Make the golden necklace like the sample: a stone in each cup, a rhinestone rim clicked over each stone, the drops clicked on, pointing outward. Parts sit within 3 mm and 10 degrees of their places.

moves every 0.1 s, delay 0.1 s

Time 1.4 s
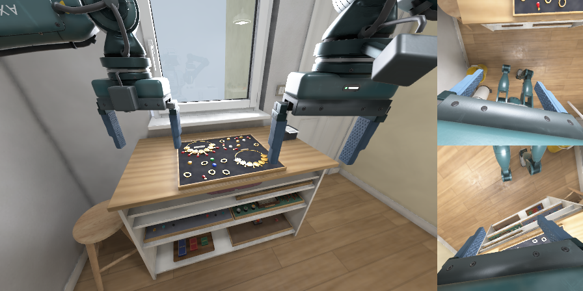C528 R537534300501600499400501501110e604494270 L464538318501600499600499498110e400497280 E501529

R500480500e500479500 L500480500e500479500
R500479500e500479500 L500478500e500479500
R500480500e500479500 L500479500e500479500
R500479500e500479500 L500479500e500479500
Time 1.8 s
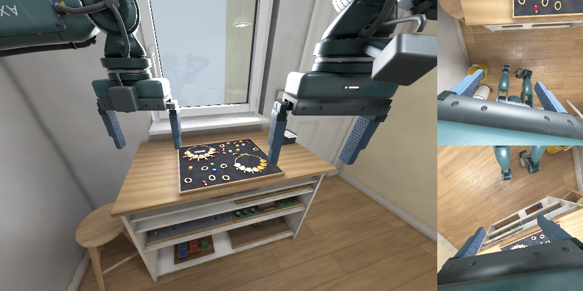C528 R537534300501600499400501501110e604494270 L464538318501600499600499498110e400497280 E501529

R500479500e500479500 L500480500e500479500
R500479500e500479500 L500479500e500479500
R500480500e500479500 L500480500e500479500
R500480500e500479500 L500479500e500479500
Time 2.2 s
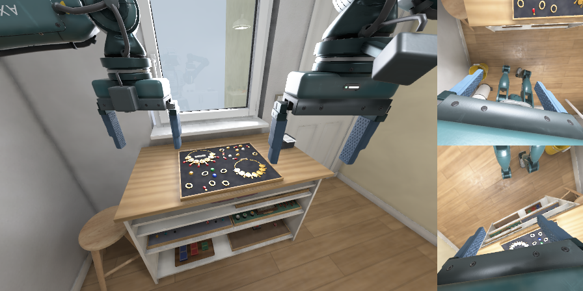C528 R537534300501600499400501501110e604494270 L464538318501600499600499498110e400497280 E501529

R500480500e500480500 L500480500e500480500
R500479500e500480500 L500479500e500480500
R500480500e500480500 L500480500e500480500
R500482500e501480500 L500482500e499480500
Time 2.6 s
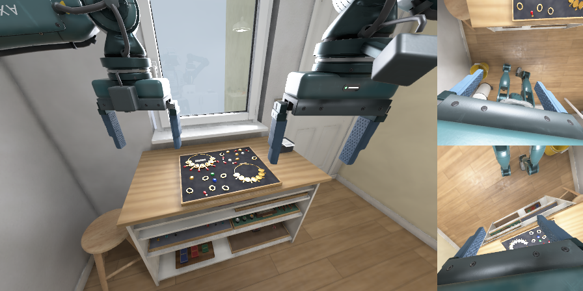C528 R537534300501600499400501501110e604494269 L464538318501600499600499498110e400497280 E501529

R500485500e502481501 L500485500e498481501
R500490500e501486501 L500490500e498486501
R500495500
L500499500
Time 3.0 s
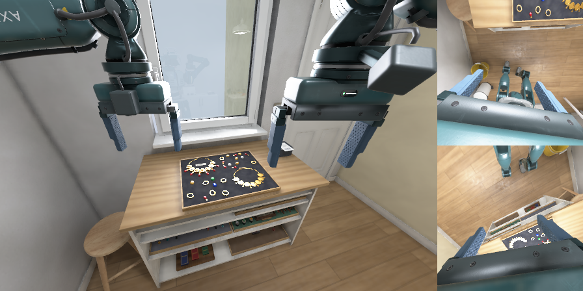C528 R537536300501600499400501501110e605494270 L464540318501600500600499498110e400498280 E501529

hold
hold
hold
hold
R500500500 B502498503
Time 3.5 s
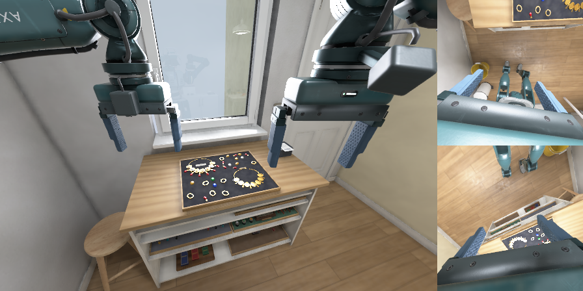C528 R537536300501600499400501501110e605494270 L464540318501600499600499498110e400498280 E501529

B507494509
B512489517
B518485524
B523481530
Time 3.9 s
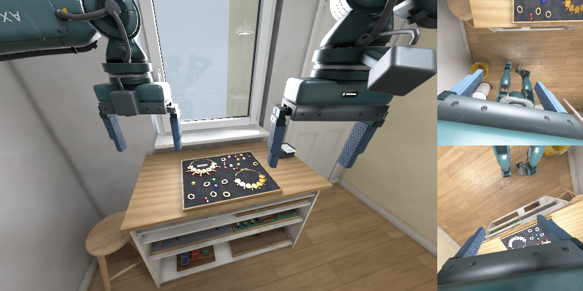C528 R537536300501600500400501501110e605494270 L464540318501600500600499498110e400498281 E501529

B527477536
B531474542
B535471548
B539469552
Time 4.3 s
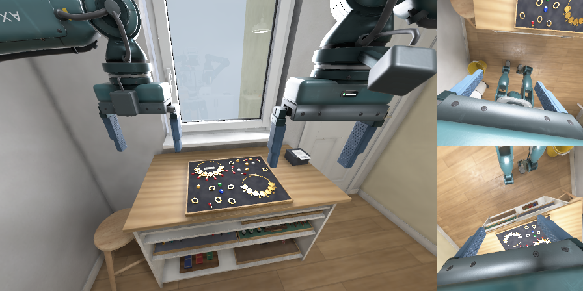C528 R537536300501600499400501501110e605494270 L464540318501600500600499498110e400498280 E501529

B542467555
B544465558
B545464560
B546464561
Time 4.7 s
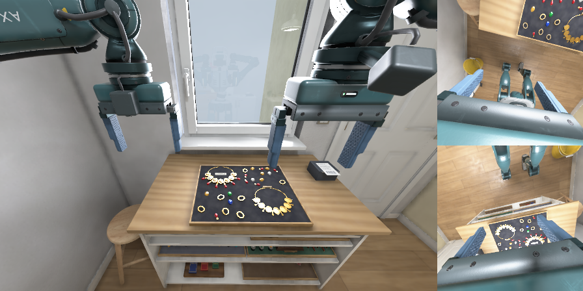C528 R537536300501600499400501501110e605494270 L464540318501600500600499498110e400498280 E501529

B546464561
B545464560
B544465558
B542467555
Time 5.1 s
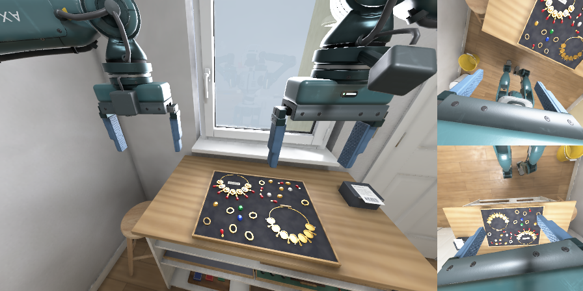C528 R537536300501600499400501501110e604494270 L464540318501600499600499498110e400498280 E501529

B539469552
B535471548
B531474543
B527477537
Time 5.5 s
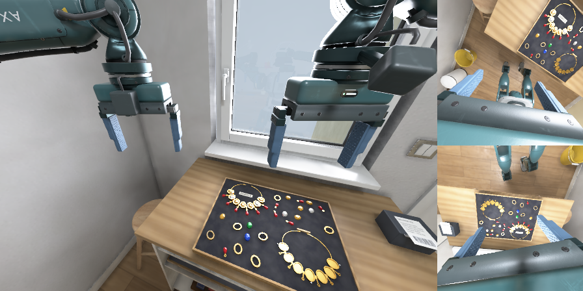C528 R537536300501600499400501501110e604494269 L464540318501600499600499498110e400498280 E501529

B523481531
B518485524
B513489517
B507494510
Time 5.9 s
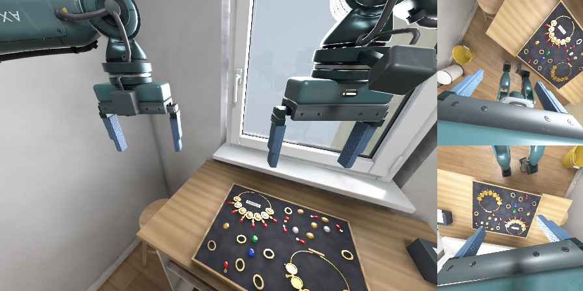C528 R537536300501600499400501501110e604494269 L464540318501600499600499498110e400498280 E501529

hold
hold
hold
hold
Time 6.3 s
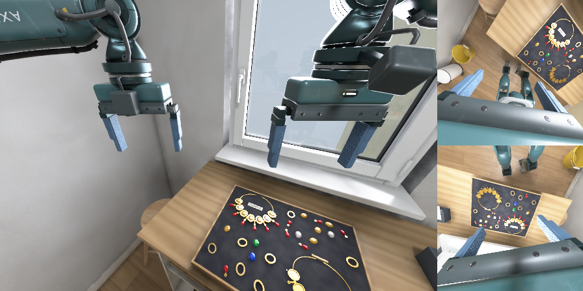C528 R537536300501600499400501501110e605494270 L464540318501600499600499498110e400498280 E501529

hold
E495502
E474509
E442521
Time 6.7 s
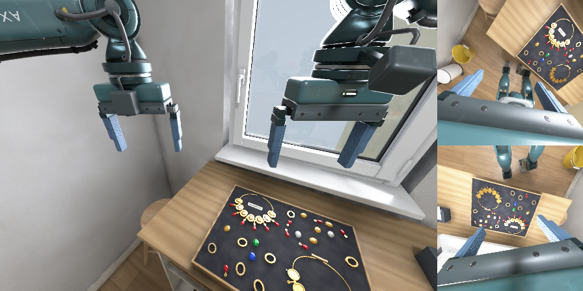C528 R537536300501600499400501501110e604494270 L463540318501600499600499499110e400498280 E500529

E409533
E387542
E382544
E396539
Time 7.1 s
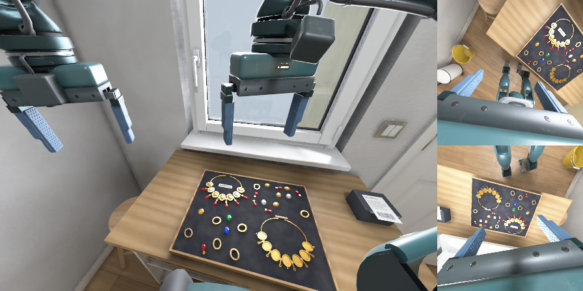C535 R513534309501600500404501470110e587492301 L438538304501600500596499529110e389495248 E483536

E426527
hold
hold
hold
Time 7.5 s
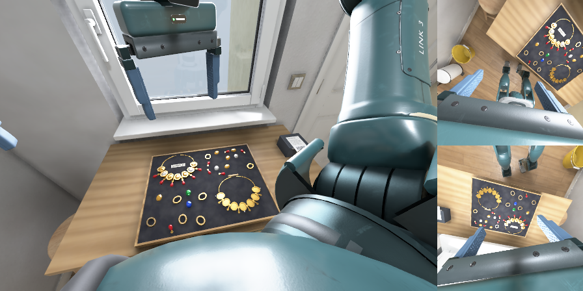C543 R484531310501600500421501438110e555489329 L415535278501600500579499561110e389493209 E462544

hold
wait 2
R500501500
R502506502500503501500
R506514505500507501500
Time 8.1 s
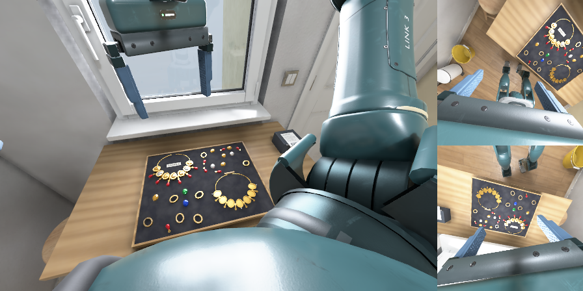C543 R482531310501600500423501437110e553489330 L414535276501600500578499563110e390492207 E461544

R514531510500514501500
R520546515500521500500e526521508
R525555518500526500500e529525508
R526557519500528500500e530528507
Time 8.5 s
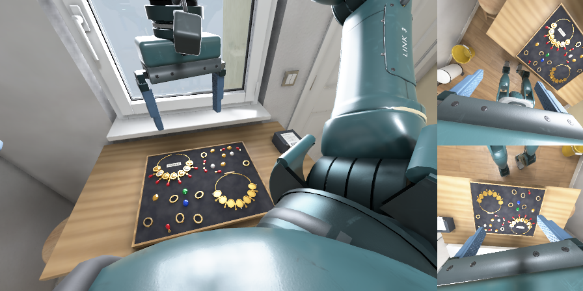C543 R487543314500600500412500452110e560495332 L414535276501600500578499563110e390492207 E461544

R526558519500528500500e529531506
R525559519500527500500e527532504
R525558519500527500500e527538504
R526558519500527500500e527546503
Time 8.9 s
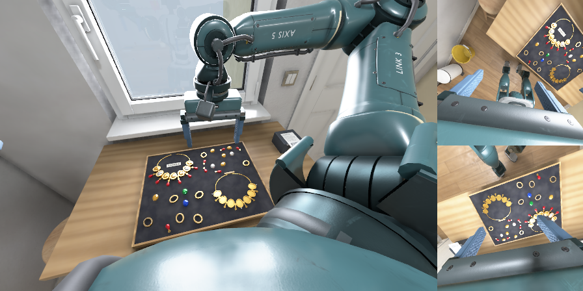C543 R498567322500600500400500491110e572507335 L414535276501600500578499563110e390492207 E461544

R526558519500528500500e529548499
R526558519500528500500e527546494
R526558519500527500500e525541490
R527558519501527500500e523531487
